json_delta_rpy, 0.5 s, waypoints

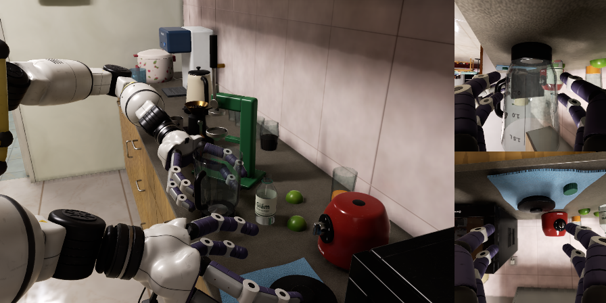R 862 -103 143, 83 41 -39, -44 90 0, 174, tips 30 -100 235, 29 100 235, -29 100 234, -29 -100 234. L 699 283 98, 73 -59 -36, 63 78 0, 146, tips 30 86 235, 29 -86 235, -29 -86 235, -29 88 235. Camera 890 -661 627, -15 91 -40, 99 17 1

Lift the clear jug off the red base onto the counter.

{"right": {"thumb": {"thumb_x": 0.0, "thumb_y": 0.4, "thumb_z": 0.0}, "index": {"index_x": 0.0, "index_y": 0.2, "index_z": 0.0}, "middle": {"middle_x": 0.0, "middle_y": -0.2, "middle_z": -0.1}, "ring": {"ring_x": 0.0, "ring_y": -0.4, "ring_z": -0.1}}, "left": {"position": {"x": -21.1, "y": 17.3, "z": 3.9}, "grip": 0.84, "thumb": {"thumb_x": 0.0, "thumb_y": 11.7, "thumb_z": 0.0}, "index": {"index_x": 0.0, "index_y": -12.0, "index_z": 0.0}, "middle": {"middle_x": 0.0, "middle_y": -12.0, "middle_z": 0.0}, "ring": {"ring_x": 0.0, "ring_y": 10.2, "ring_z": 0.0}}}
